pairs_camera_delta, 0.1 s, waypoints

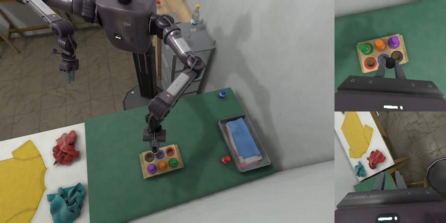R -567 -183 965, -25 80 55, 11 -54 83, 28. L -66 193 868, -4 78 62, -100 -5 0, 24. Base. Camera 996, 3 -46 -89

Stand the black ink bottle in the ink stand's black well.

R: position x=-1 y=+0 z=+0 rotation rx=-0.5 ry=+0.3 rz=+0.3 | L: position x=-34 y=+26 z=-1 rotation rx=-0.5 ry=+1.9 rz=+3.0 grip=-3 | base forward=+0 left=+0 turn_left=+0.0
